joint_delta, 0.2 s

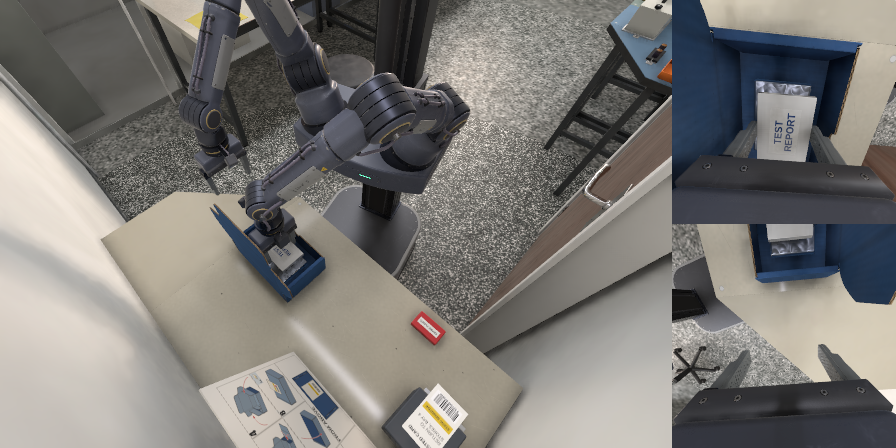R joints -28 28 -36 111 -6 44 -75, 419 -235 147, 0 0 -100, 97 -26 0, 96. L joints -21 62 8 81 -33 52 -55, 499 -31 57, 0 0 -100, -97 26 0, 73. Torso joints 517. Base. Camera 767 327 839, -45 -29 -85, -51 86 -3

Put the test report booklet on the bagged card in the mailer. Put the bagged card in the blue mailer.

L503521494499492479503496 B500500500
